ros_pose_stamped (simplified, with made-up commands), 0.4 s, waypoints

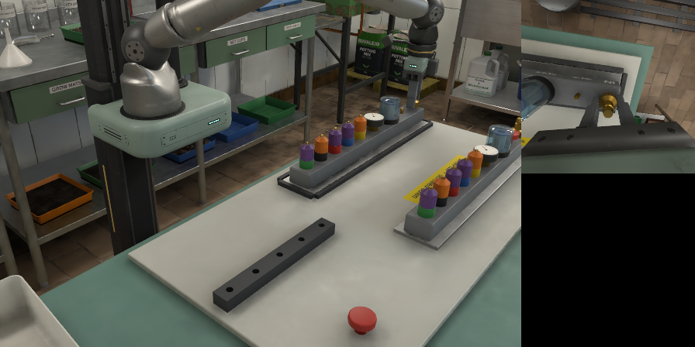R 525 456 74, -1 0 -100, -23 97 0, 29. Camera 1079 -722 542, -59 65 -48, 74 68 0
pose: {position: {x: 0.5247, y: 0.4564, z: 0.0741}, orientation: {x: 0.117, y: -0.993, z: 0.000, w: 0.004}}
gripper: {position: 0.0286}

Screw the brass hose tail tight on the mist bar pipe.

pose: {position: {x: 0.5246, y: 0.4563, z: 0.0742}, orientation: {x: -0.304, y: -0.953, z: -0.001, w: 0.003}}
gripper: {position: 0.0000}
